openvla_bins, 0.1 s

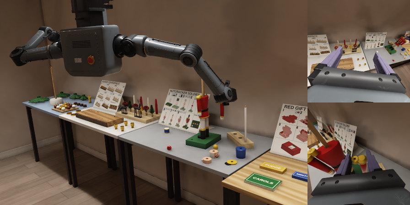R 419 -15 1895, -3 12 99, 100 -9 4, 45. L -553 -409 2302, 85 33 42, 37 19 -91, 94. Base. Camera 1532, -7 -97 -23

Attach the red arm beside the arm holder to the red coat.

127 121 130 127 114 125 95 128 128 128 128 128 128 255 128 128 128
